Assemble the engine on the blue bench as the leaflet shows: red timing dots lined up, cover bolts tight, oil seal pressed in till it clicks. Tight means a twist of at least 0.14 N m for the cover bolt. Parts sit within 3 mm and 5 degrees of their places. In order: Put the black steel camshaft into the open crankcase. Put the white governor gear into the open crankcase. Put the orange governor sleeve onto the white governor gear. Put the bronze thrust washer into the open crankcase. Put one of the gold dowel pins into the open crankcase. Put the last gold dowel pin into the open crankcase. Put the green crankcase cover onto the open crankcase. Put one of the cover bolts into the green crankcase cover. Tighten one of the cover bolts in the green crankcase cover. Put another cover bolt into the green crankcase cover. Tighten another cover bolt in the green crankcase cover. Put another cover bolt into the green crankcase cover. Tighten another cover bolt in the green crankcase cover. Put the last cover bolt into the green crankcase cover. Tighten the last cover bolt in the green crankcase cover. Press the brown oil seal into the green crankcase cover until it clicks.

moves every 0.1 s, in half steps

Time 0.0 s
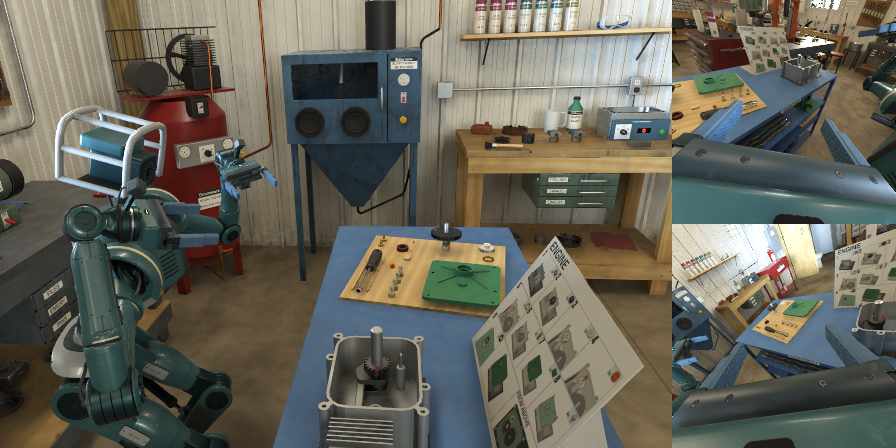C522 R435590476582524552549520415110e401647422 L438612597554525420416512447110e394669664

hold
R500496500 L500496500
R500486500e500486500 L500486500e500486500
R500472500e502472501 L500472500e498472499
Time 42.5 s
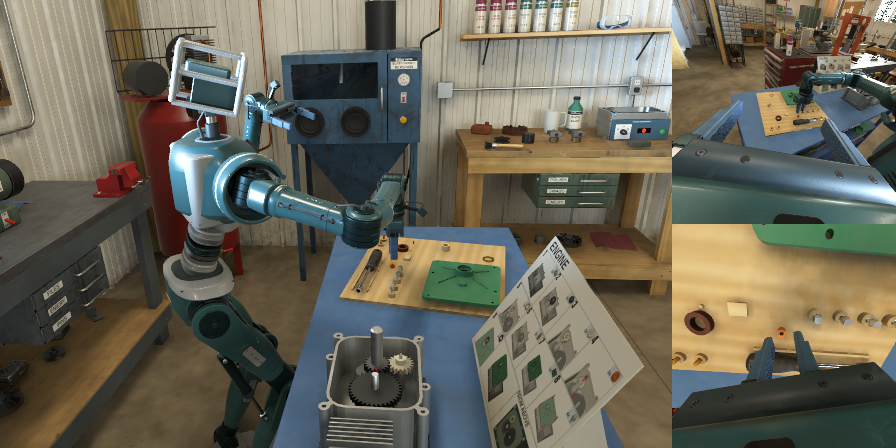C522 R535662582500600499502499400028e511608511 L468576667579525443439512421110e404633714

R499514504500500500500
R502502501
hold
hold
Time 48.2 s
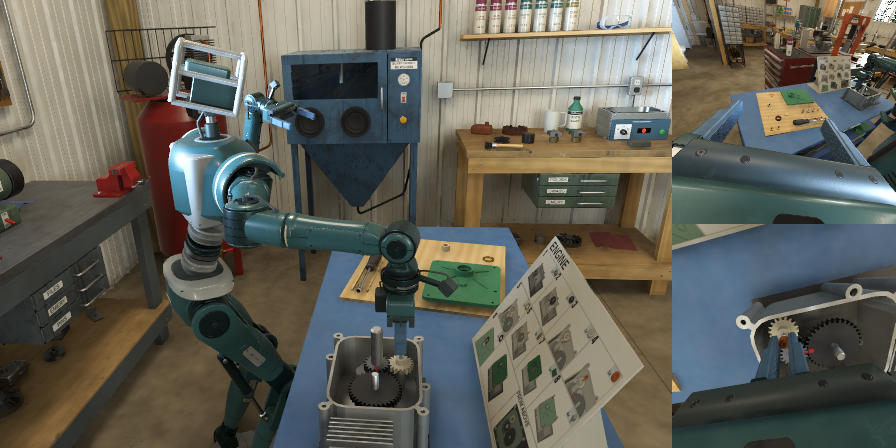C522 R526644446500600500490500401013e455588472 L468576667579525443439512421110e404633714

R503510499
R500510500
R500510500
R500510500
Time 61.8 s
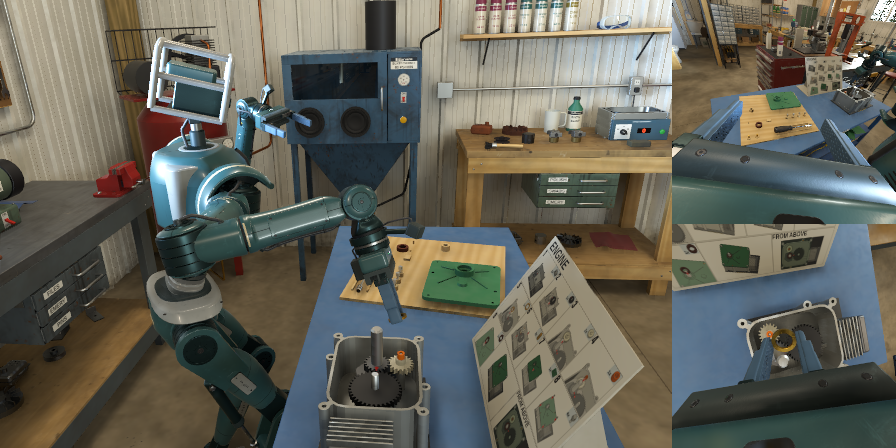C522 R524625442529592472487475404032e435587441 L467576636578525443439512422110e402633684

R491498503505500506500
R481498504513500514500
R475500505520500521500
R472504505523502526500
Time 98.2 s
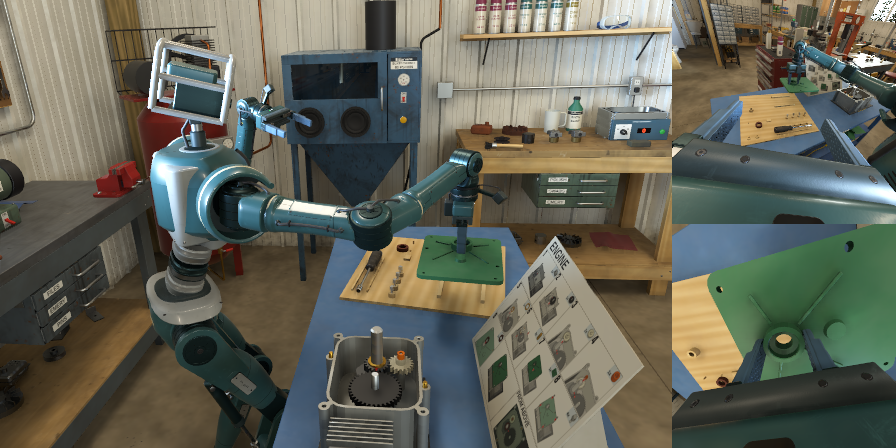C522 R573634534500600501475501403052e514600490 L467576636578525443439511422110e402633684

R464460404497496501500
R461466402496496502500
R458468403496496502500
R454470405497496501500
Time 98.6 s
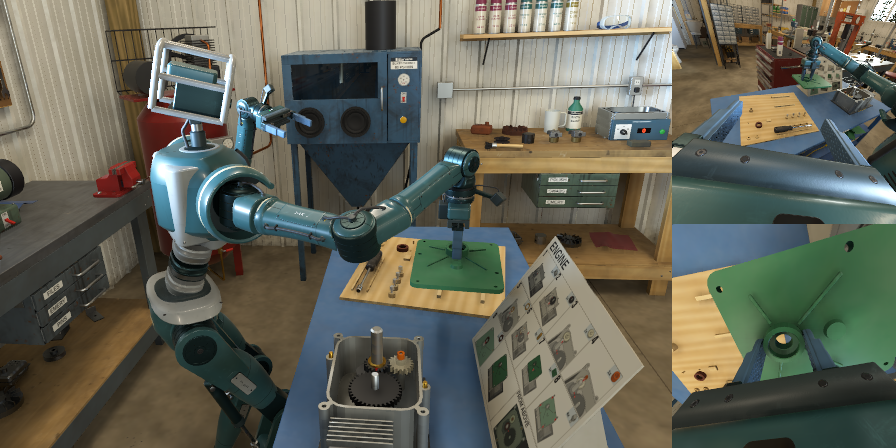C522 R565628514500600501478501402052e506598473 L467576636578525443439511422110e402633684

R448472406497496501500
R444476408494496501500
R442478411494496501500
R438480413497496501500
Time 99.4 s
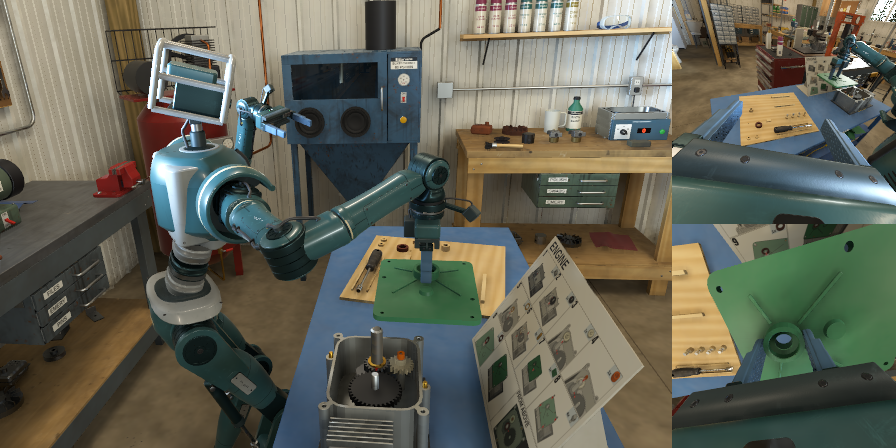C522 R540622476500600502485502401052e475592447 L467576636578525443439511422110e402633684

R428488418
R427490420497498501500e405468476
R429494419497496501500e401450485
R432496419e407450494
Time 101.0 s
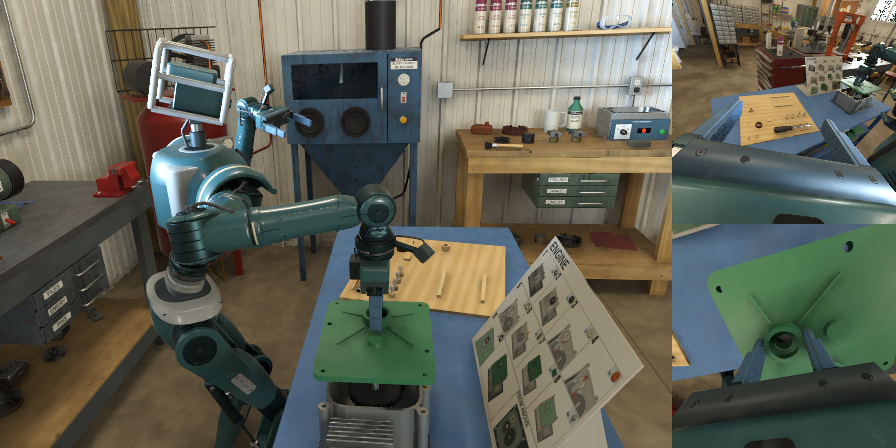C522 R515627445500600501489501401052e440581441 L467576636578525443439512422110e402633684

R497498501494500501500
R496506499492500502500
R497512498
R498514499
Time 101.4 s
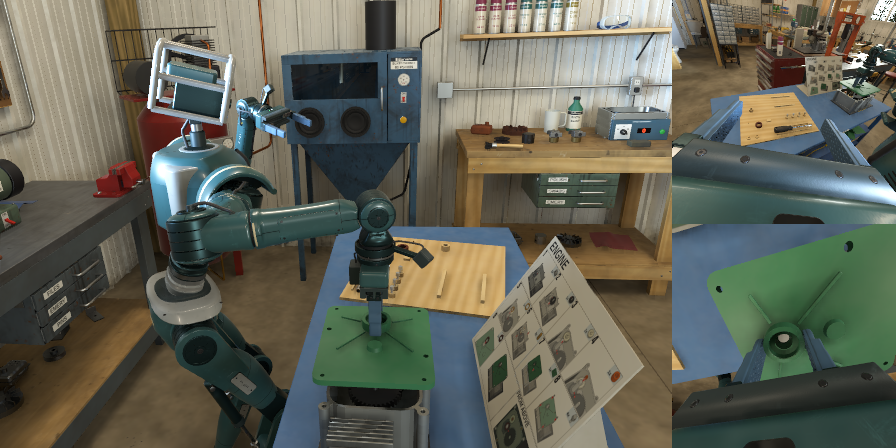C522 R514630444499600499489499401052e440581441 L467576636578525443439512422110e402633684

R499518502
R499524502
R498526499
R498524499
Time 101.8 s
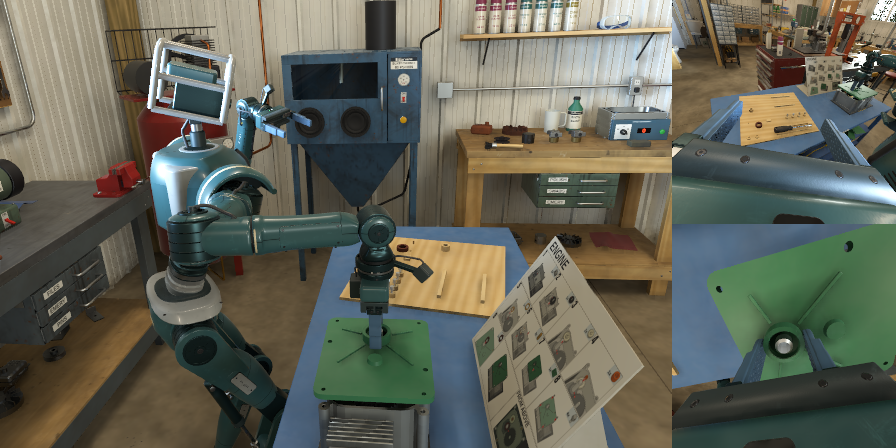C522 R514638444499600499489499401052e439582441 L467576636578525443439512422110e402633684

R497512501
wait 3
R500492500
hold
hold
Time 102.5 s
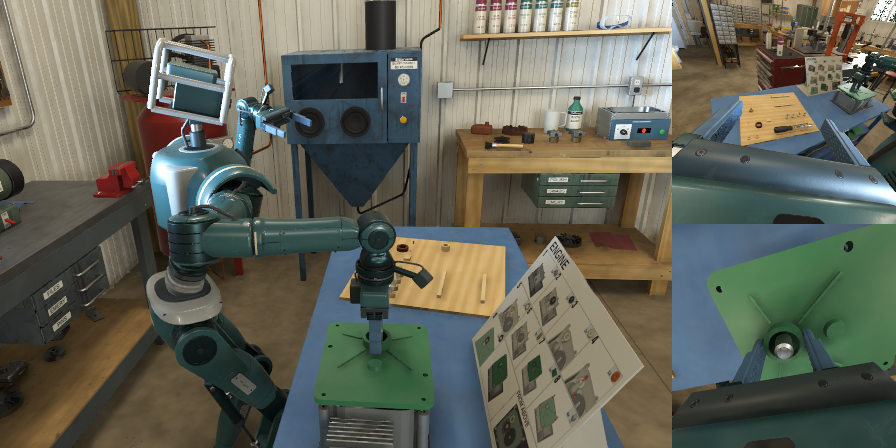C522 R514639445499600499489499401052e439582441 L467576636578525443439512422110e402633684

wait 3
R497490501
hold
R497490501
hold
hold
R497494501
R498498499494502501500
R498502499
R497504501
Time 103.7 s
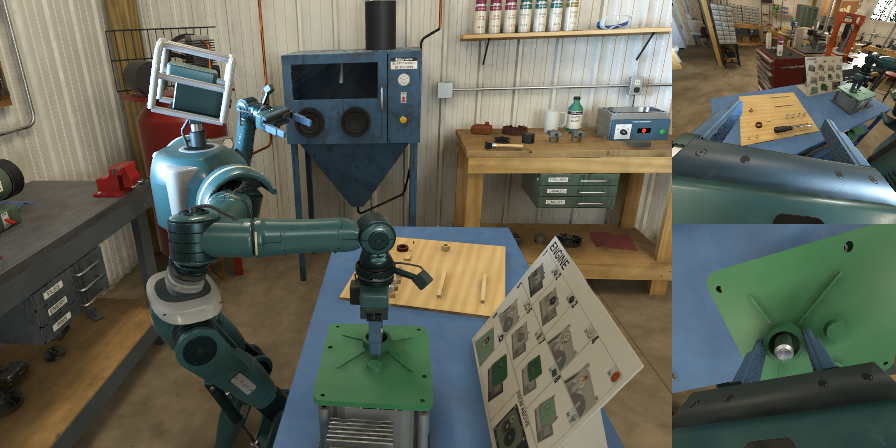C522 R514640445499600498488498401052e439582441 L467576636578525443439512422110e402633684

R497504501497500501500e498506499
R497502501
R497502501
R498504499
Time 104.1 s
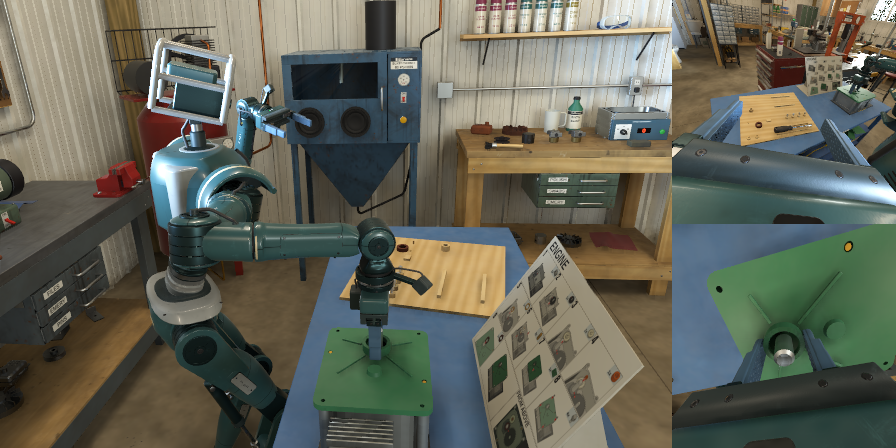C522 R514643445499600499488498401052e439583441 L467576636578525443439512422110e402633684

R498502499
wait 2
R500502500
R503502499
hold
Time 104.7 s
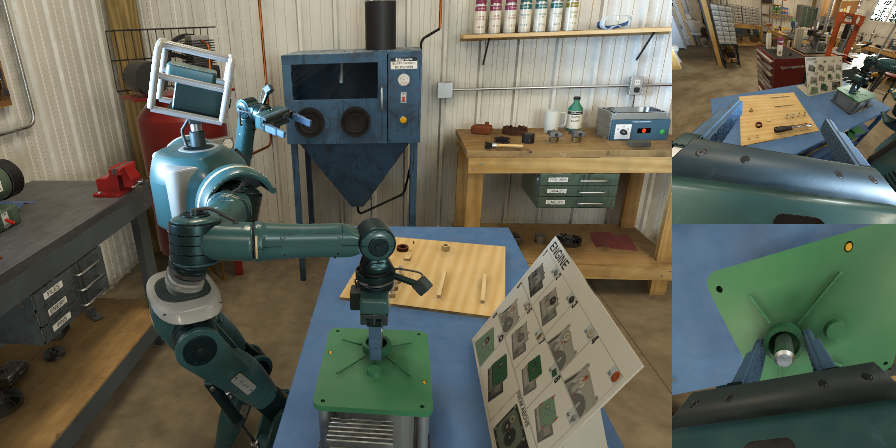C522 R514643445499600499488498401052e440583441 L467576636578525443439512422110e402633684

hold
hold
R500502500
hold
hold
R500502500
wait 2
R503502499
R506502499
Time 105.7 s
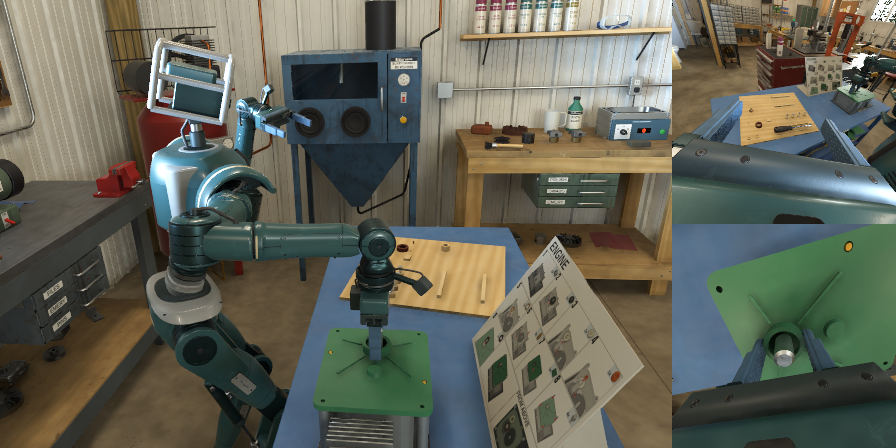C522 R514643445499600499488498401052e440583441 L467576636578525443439512422110e402633684

hold
hold
R501502498
R498502499
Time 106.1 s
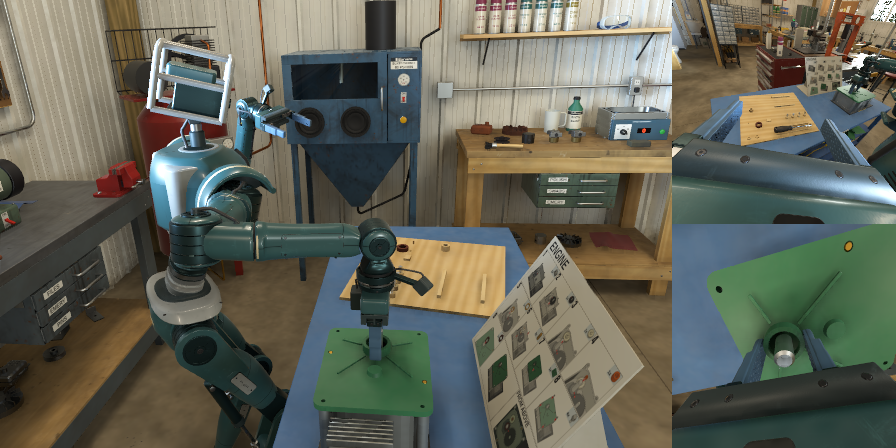C522 R514643445499600499488498401052e440583441 L467576636578525443439512422110e402633684

hold
hold
R503502499
R504502501
R506502499
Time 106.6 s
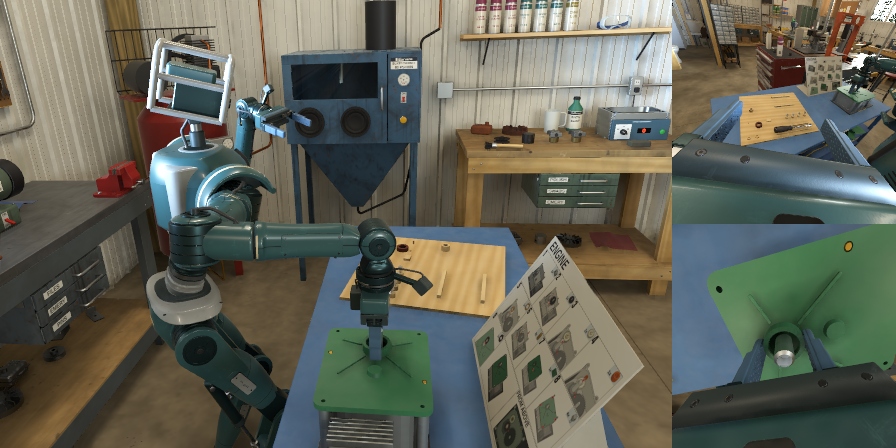C522 R514643445499600499488498401052e440583441 L467576636578525443439512422110e402633684

hold
R501502498
R498502499
R497502501
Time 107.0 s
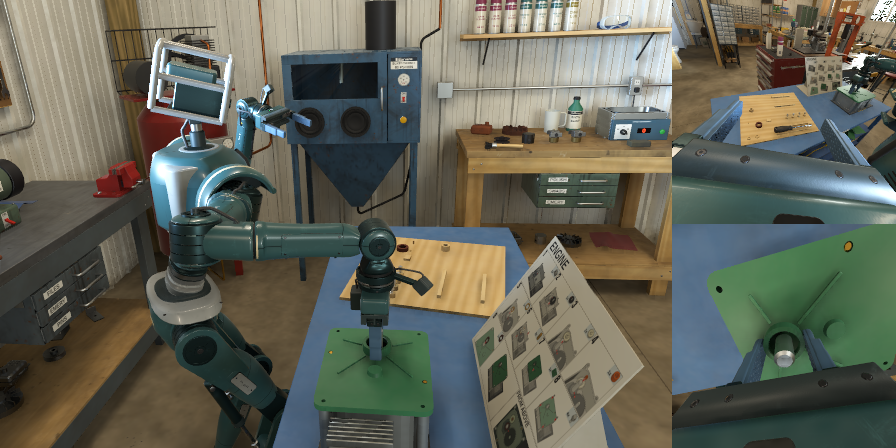C522 R514643445499600498488498401052e440583441 L467576636578525443439512422110e402633684

hold
hold
R497500501
R497504501500500500510
hold
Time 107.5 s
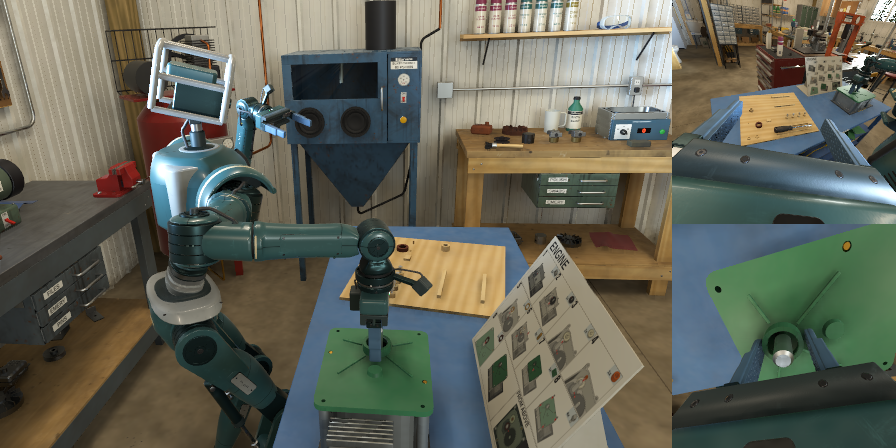C522 R514643444500600499488499401061e439583441 L467576636578525443439512422110e402633684

hold
hold
hold
hold
R499476502
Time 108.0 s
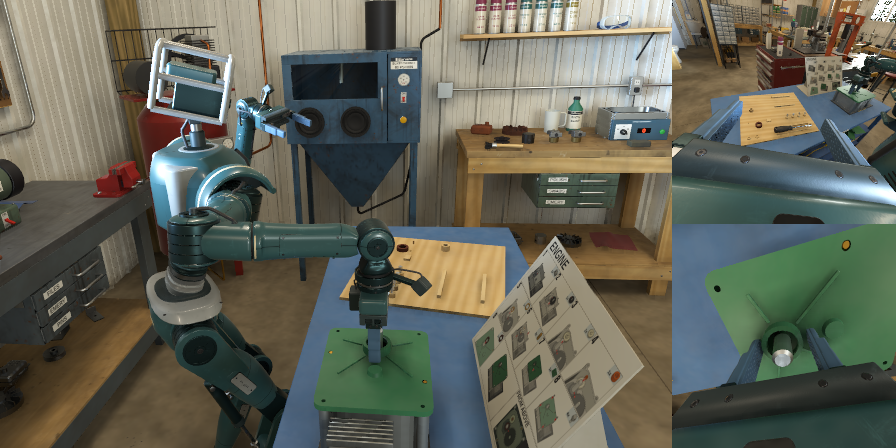C522 R514643444500600499488498401061e439583441 L467576636578525443439512422110e402633684

R501450506499500502497
R507434515498498499500e507496500
R517434531498494496493e517500500
R539456549491488489500e527502499
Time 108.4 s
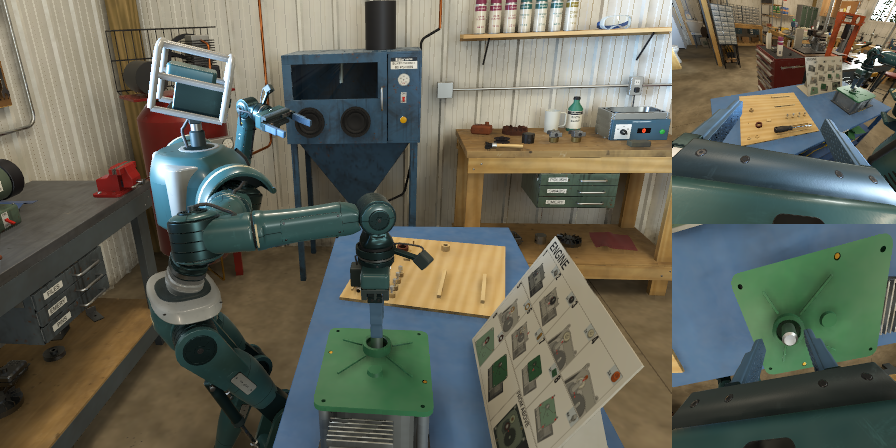C522 R516630448501600497490498401054e441582441 L467576636578525443439512422110e402633684

R560482564485484483496
R569496565483480476500
R570502561482480473495
R570504561485478473500
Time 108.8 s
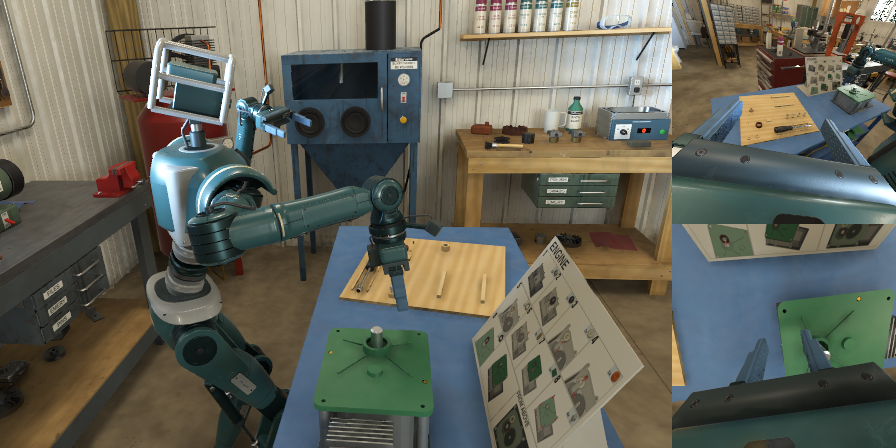C522 R529628461518597486502486401045e449582442 L467576636578525443439512422110e402633684

R570508568488476475495
R565512579493474483500e559520507
R558516589498472489494e570528512
R543518600501470496500
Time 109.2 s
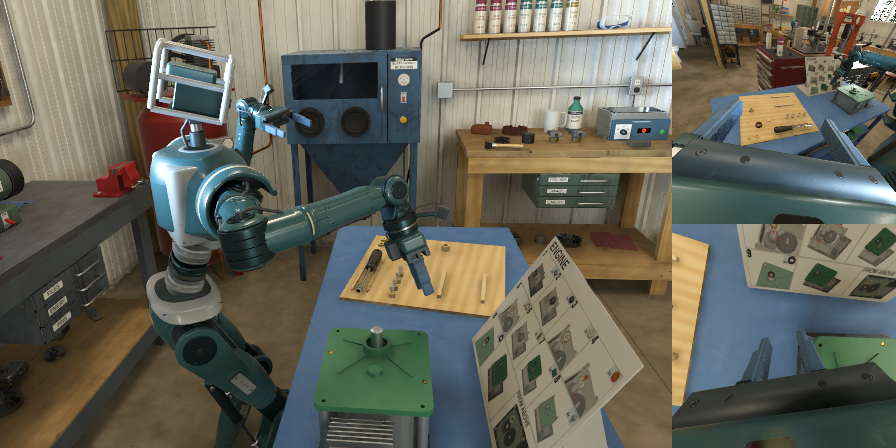C522 R543631477533593486518479404034e462586443 L467576636578525443439511422110e402632684

R524522606501470498495
R504524607501470498500
R489526607503470499495
R476526605503470507500
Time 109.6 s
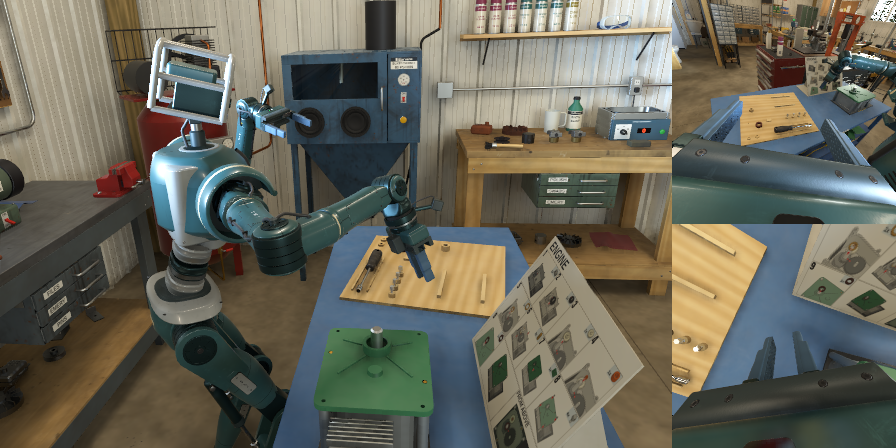C522 R545636500536593494539479410024e475591447 L467576636578525443439512422110e402633684

R467528601503470514500
R462530593501474523500
R462530583499478529500
R463532579498480530500
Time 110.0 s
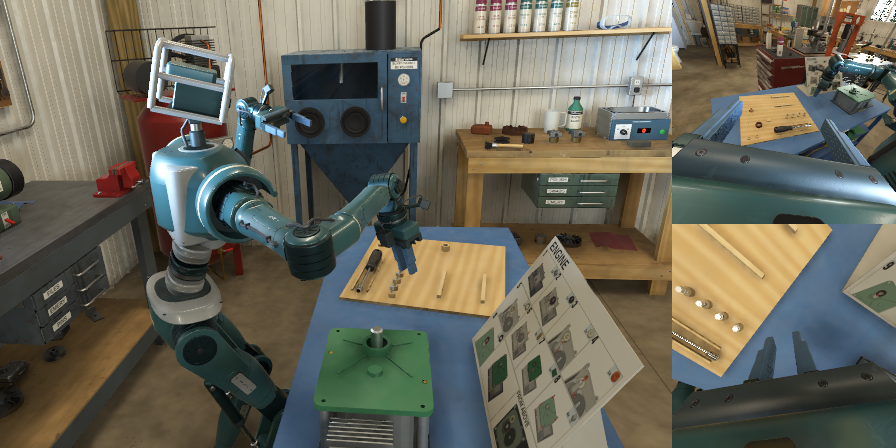C522 R537642520522597501558487420024e488597455 L467576636578525443439512422110e402633684

R465536575498480530500
R469548576497482529500
R475560575496484524500
R485562553498490513500
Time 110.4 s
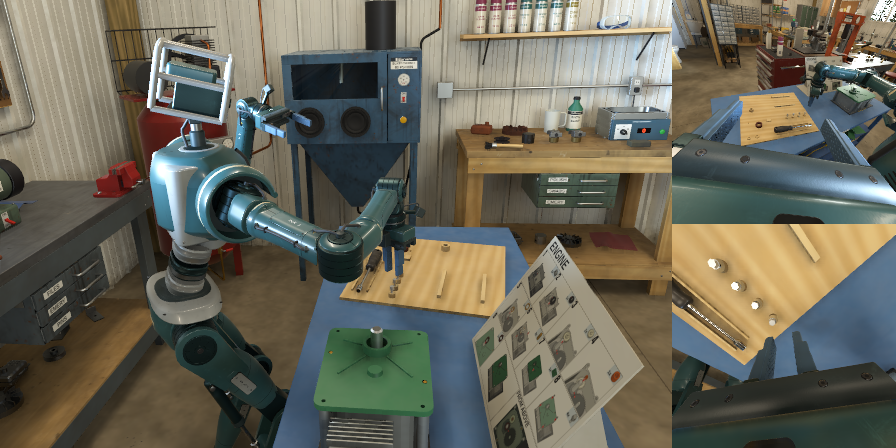C522 R531652537502600500570499429024e501606468 L467576636578525443439512422110e402633684

R495554525
R500532507e502504504
R502512501e499496497
hold
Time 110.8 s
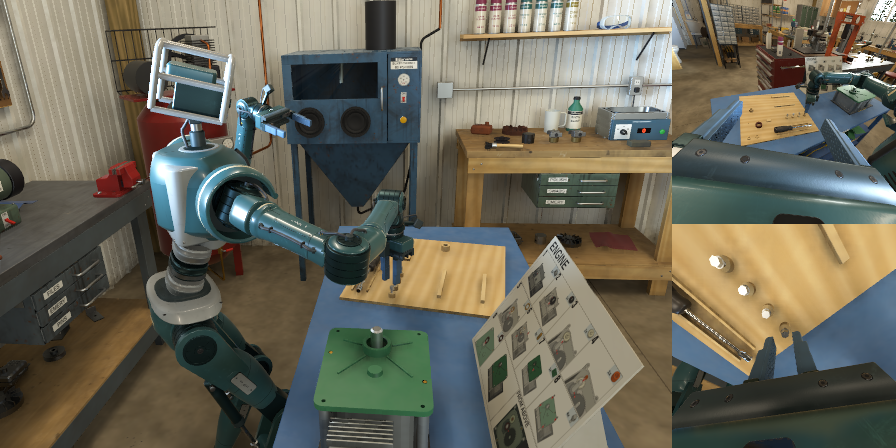C522 R530659540500600500571500430024e502608470 L467576636578525443439512422110e402633684

R500500500
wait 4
R501502498
hold
hold
hold
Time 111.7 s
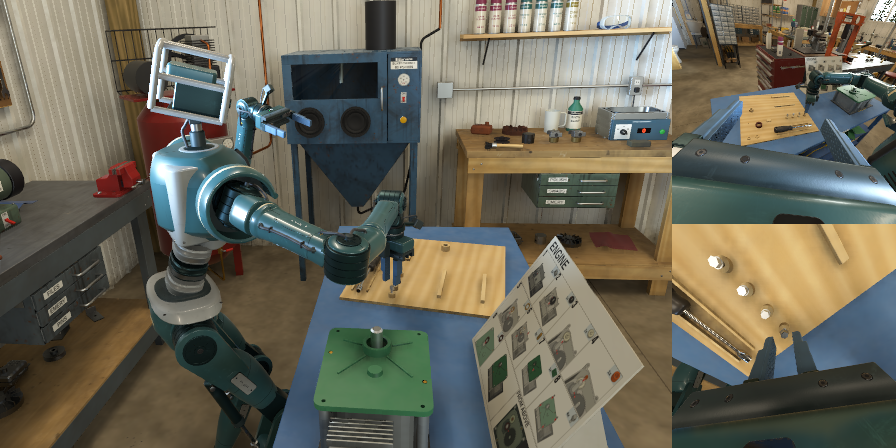C522 R530660540500600500571500430024e502608470 L467576636578525443439512422110e402633684

R501510498500502500500
R503520499502506501500
R503524499
R500522500
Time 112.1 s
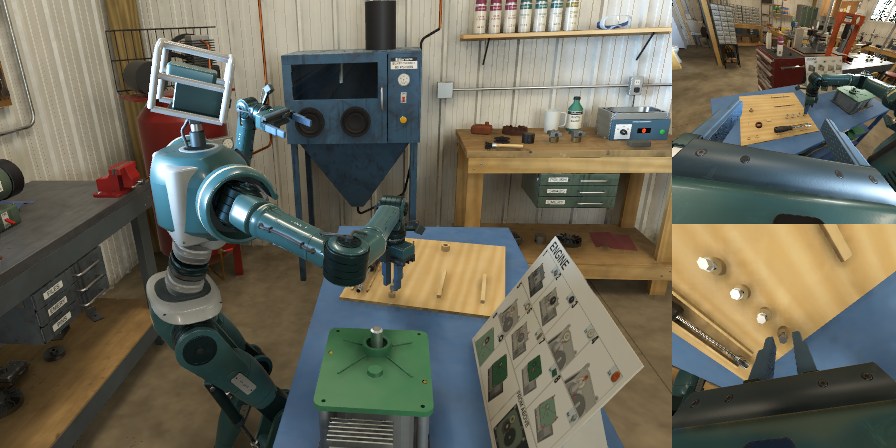C522 R530664540499600501569501428024e502609470 L467576636578525443439512422110e402633684

R500514500
hold
hold
R500500500500500500476
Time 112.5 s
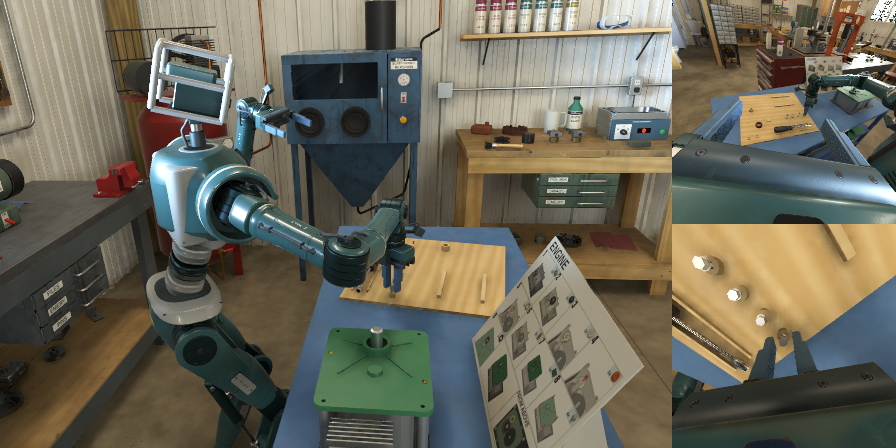C522 R531665540500600501569501428024e502609470 L467576636578525443439512422110e402633684

hold
hold
hold
hold
hold
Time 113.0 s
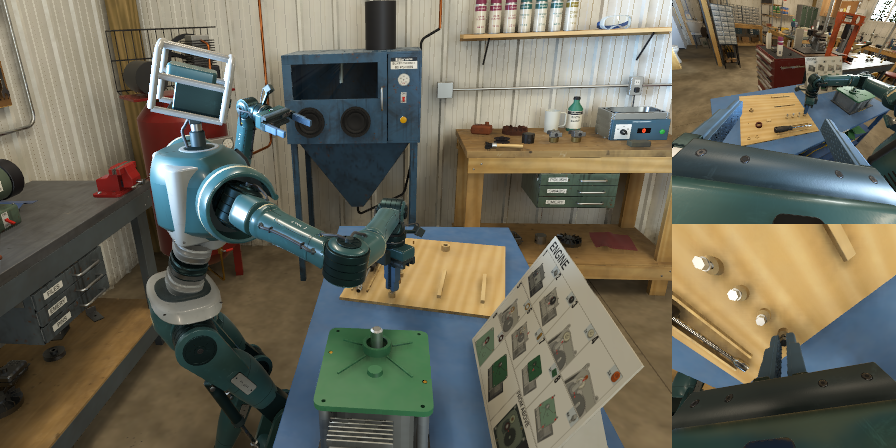C522 R531665540500600501569501428009e502609470 L467576636578525443439512422110e402633684

hold
hold
R500486500
R498470499
R499450497499500497500
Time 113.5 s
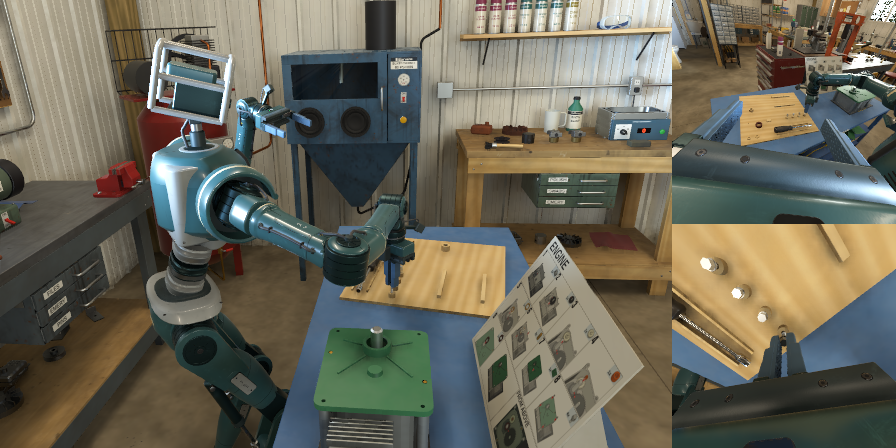C522 R530660539500600501569501428009e502608470 L467576636578525443439512422110e402633684

R503438492499496497500
R510438478501484491500
R515444464501472484500
R521456456500468478500
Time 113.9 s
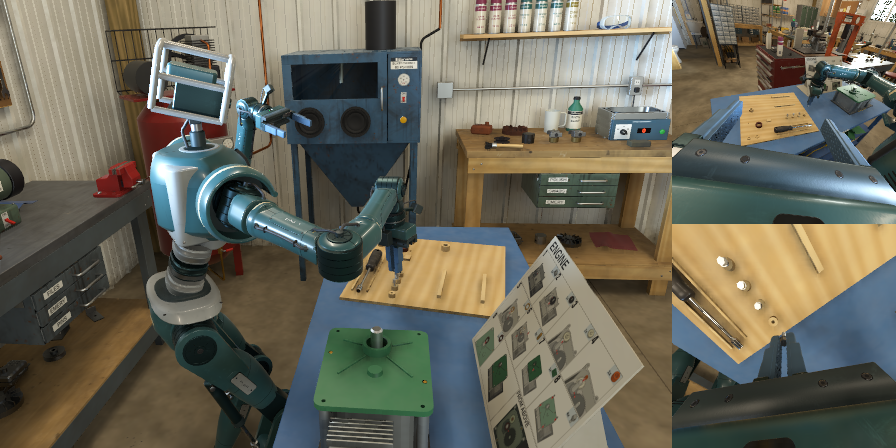C522 R533648534509600502579495438009e499604466 L467576636578525443439512422110e402633684

R526466455497470476500
R528472456495472475500
R528476456493470475500
R528478456492470477500
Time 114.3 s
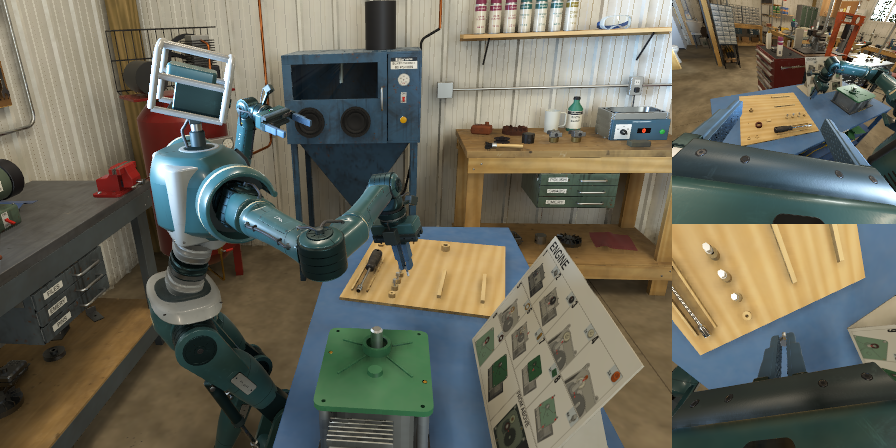C522 R539642525526597502588478458009e491599458 L467576636578525443439512422110e402633684

R530480457489470480500
R529482454485470483500
R529482452483468486500
R527482451481466492500
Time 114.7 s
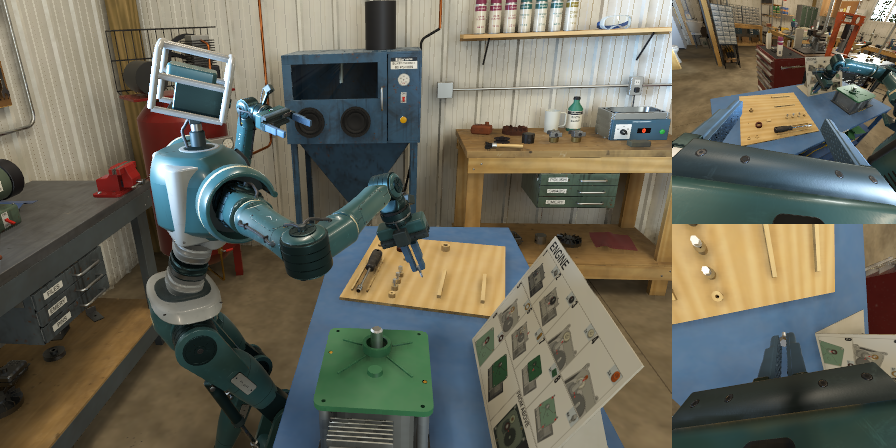C522 R545638515536593500592464482009e484595453 L467576636578525443439512422110e402633684

R525484449482466497500
R523486450481468499500
R521486449480468501500
R518486446480466501500
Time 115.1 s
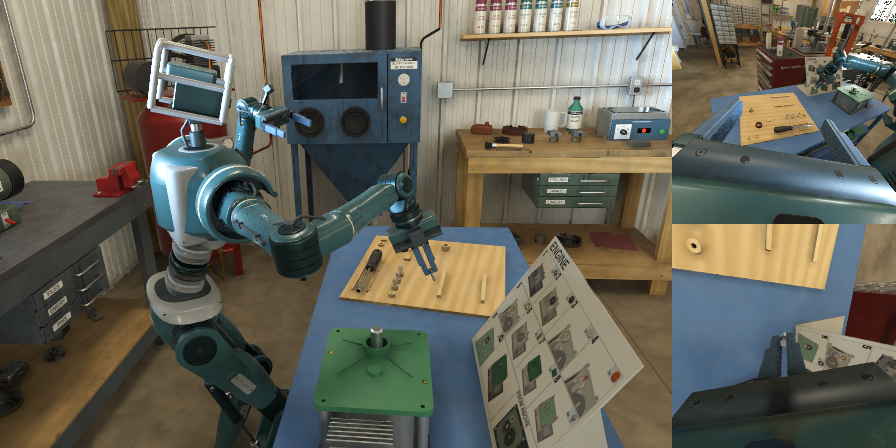C522 R550635504537593496593464510009e480593450 L467576636578525443439512422110e402633684

R515486447480466501500
R510486446479468502500
R506486446479468505500
R500488444479466505500
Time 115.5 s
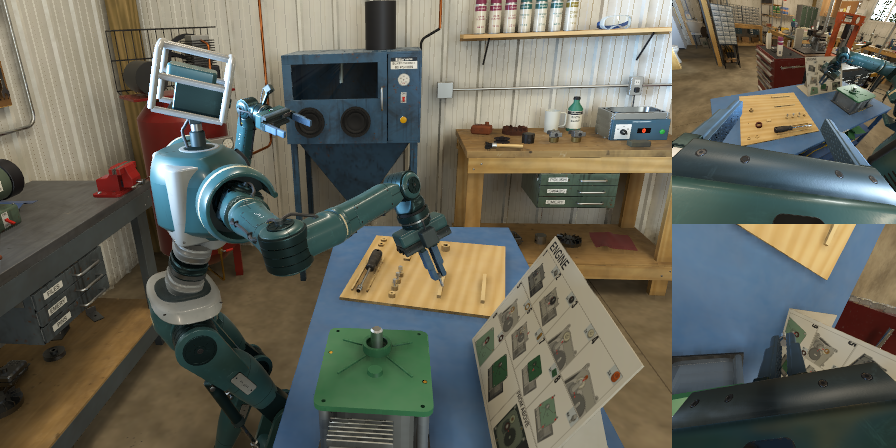C522 R552632492536593492587470538009e476591448 L467576636578525443439512422110e402633684

R495488443481466506500e475496487
R490490444483468510500e475496490
R485492448487468515500
R478496451489468519500
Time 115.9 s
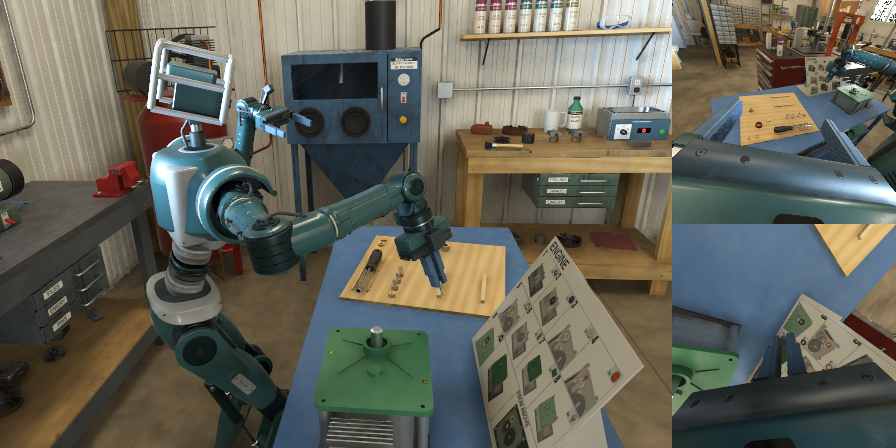C522 R549630480530595490577482561009e471589446 L467576636578525443439512422110e402633684

R473494452492470522500
R470496455497470525500
R469498457501470527500
R467500456502470526500
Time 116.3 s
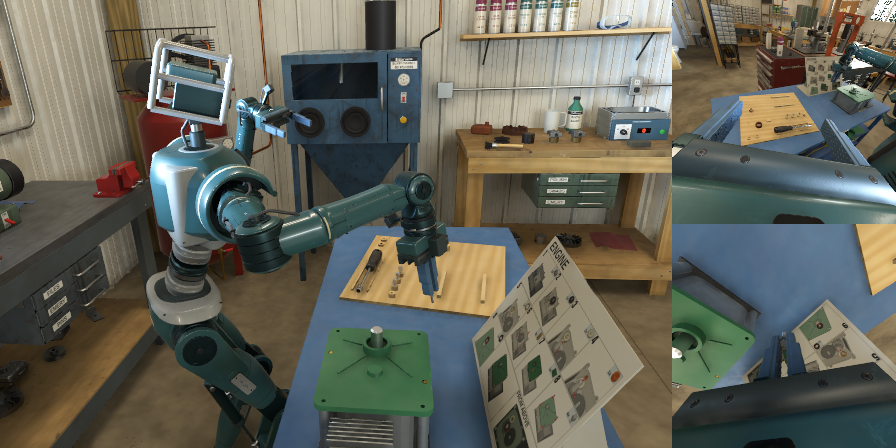C522 R543629471514599494563496577009e467588445 L467576636578525443439512422110e402633684

R465502452504470522500
R465506444507470522500
R468512441506470519500
R478528451505480511500
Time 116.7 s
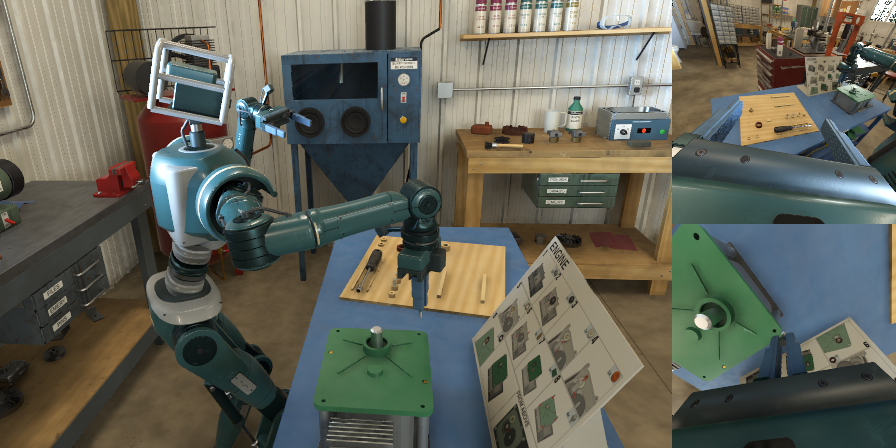C522 R536631459501600500545499589009e463586444 L467576636578525443439512422110e402633684

R490538466e488500496
R495528482e497506498
hold
R500502500
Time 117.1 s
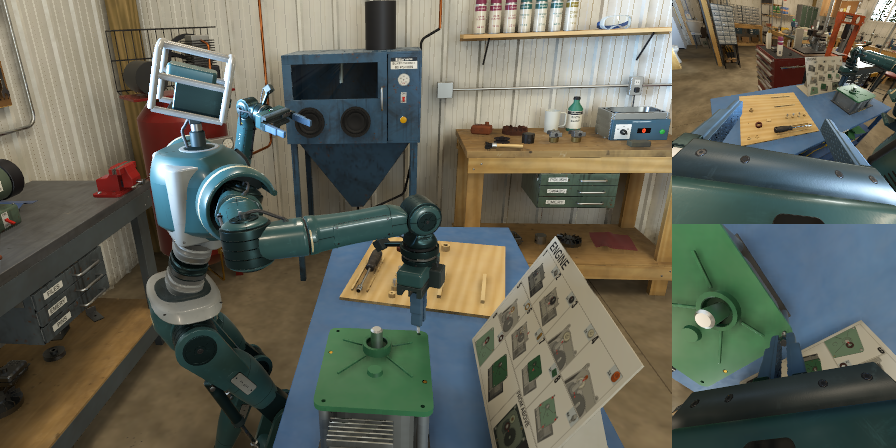C522 R535636456500600501544499590009e461586443 L467576636578525443439512422110e402633684

hold
hold
R500502500
R500506500
R502510501
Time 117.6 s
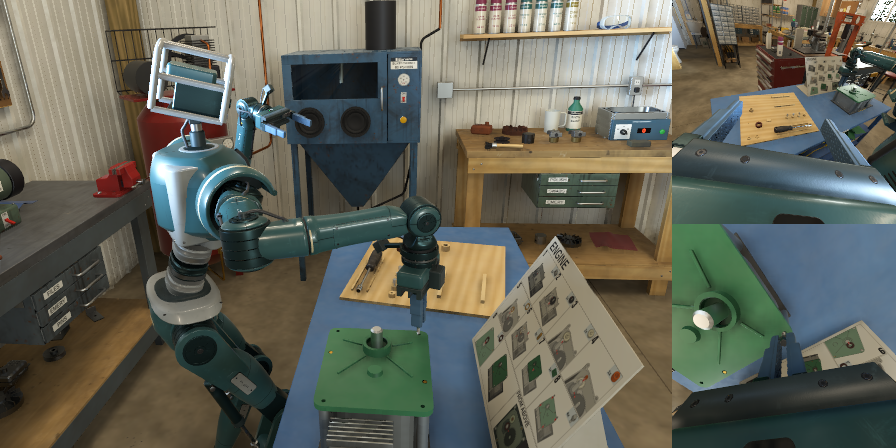C522 R535637456500600501544499590009e461586443 L467576636578525443439512422110e402633684

R502512501
R500512500
R500510500
R500510500
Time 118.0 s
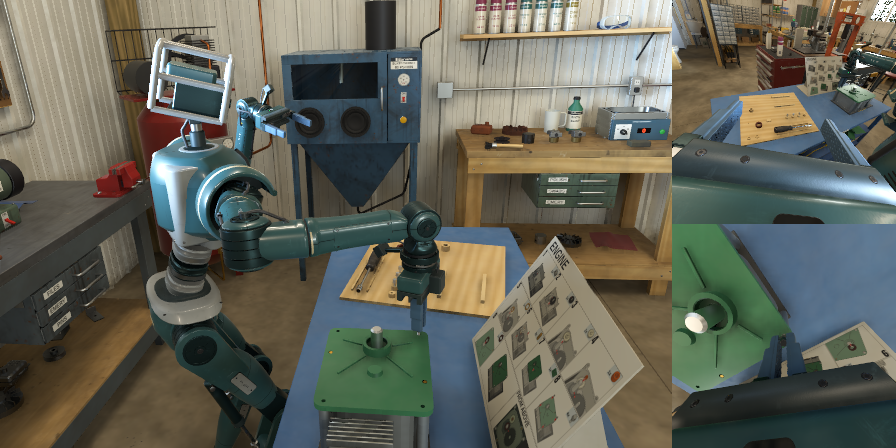C522 R535639456500600501544499590009e461586443 L467576636578525443439512422110e402633684

R500512500
R500512500
R500510500
R500508500
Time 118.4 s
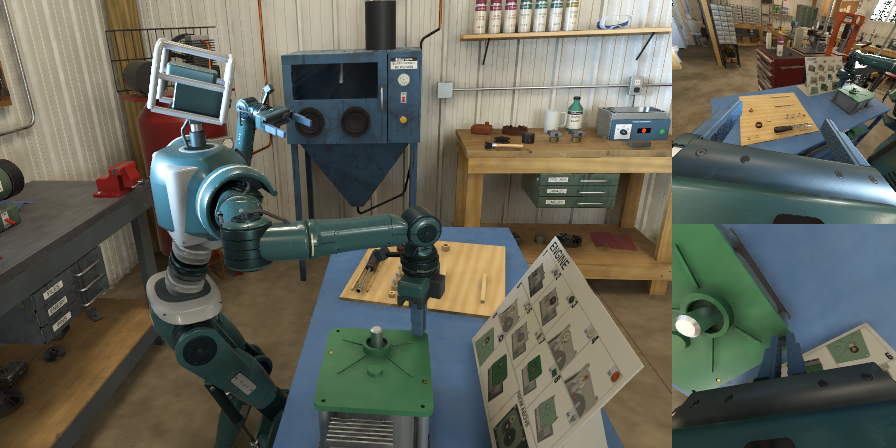C522 R535642456500600501545499590009e461586443 L467576636578525443439512422110e402633684

hold
R500504500
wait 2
R500502500499514502500
R500500500501534503500
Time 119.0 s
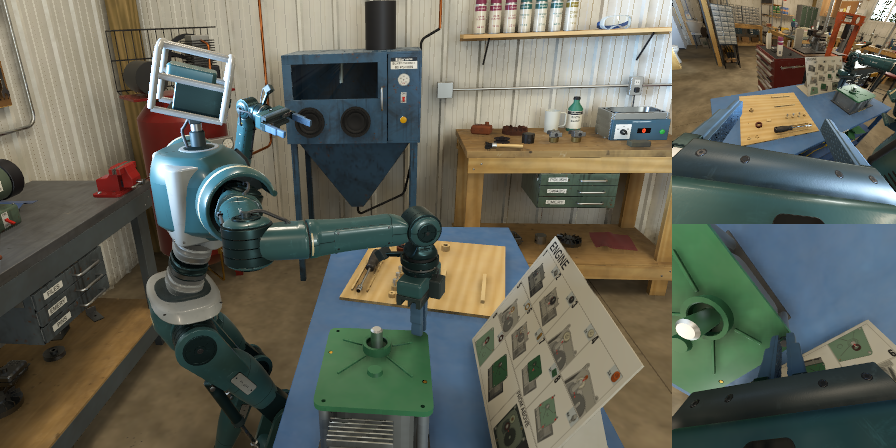C522 R535642456500600500551500586009e461586443 L467576636578525443439512422110e402633684

R502500501502566501500
R502500501500594500500
R500500500500608500500
R500500500503610499500e498504499
